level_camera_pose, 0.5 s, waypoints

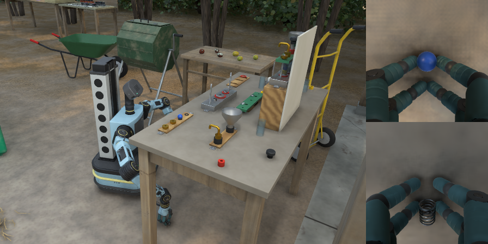R -81 1464 1421, 0 100 0, 52 0 85, 15, tips 18 -16 131, 19 16 131, -19 18 132, -19 -17 132. L -11 1464 2175, 0 100 0, -11 0 -99, 20, tips 19 18 131, 19 -18 131, -19 -7 127, -19 7 127. Base. Camera 1481, 1 46 89, 100 -3 0
R480866605500600500552500585015t500500500i500500500m500500500r500500500 L497866794500600500489500401020t500500500i500500500m500500500r500500500 B500500500

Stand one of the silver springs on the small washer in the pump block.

R475836608500600500552500585015m500485495r500512495 L497837789500600500489500401005t500491497i500514495m500501499r500498499
